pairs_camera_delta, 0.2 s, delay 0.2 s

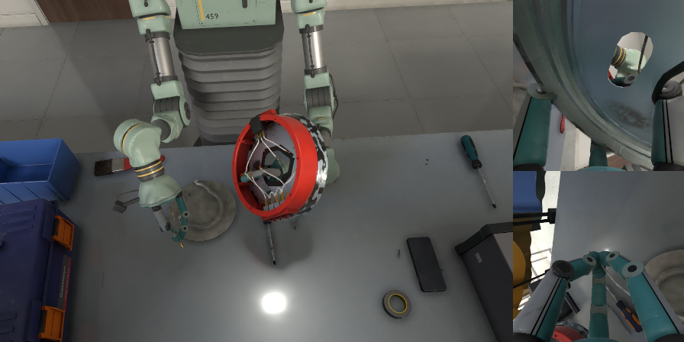R -188 150 804, 30 92 27, 9 -30 95, 0, tips 0 -4 148, 5 4 149, -5 4 148. L -38 27 847, -94 11 -33, 28 -35 -90, 19, tips 0 22 138, 13 -9 139, -13 -8 138. Camera 1664, -2 -54 -84

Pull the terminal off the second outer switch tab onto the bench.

R: position x=-48 y=+92 z=+57 rotation rx=-7.0 ry=-11.3 rz=+4.6 grip=+69 thumb thumb_x=+0 thumb_y=+40 thumb_z=-37 index index_x=-45 index_y=-28 index_z=-59 middle middle_x=+44 middle_y=-27 middle_z=-56 | L: position x=-1 y=+0 z=-1 rotation rx=-0.2 ry=+0.6 rz=-0.4 grip=-15 thumb thumb_x=+0 thumb_y=-24 thumb_z=-8 index index_x=-19 index_y=+25 index_z=-18 middle middle_x=+19 middle_y=+24 middle_z=-17
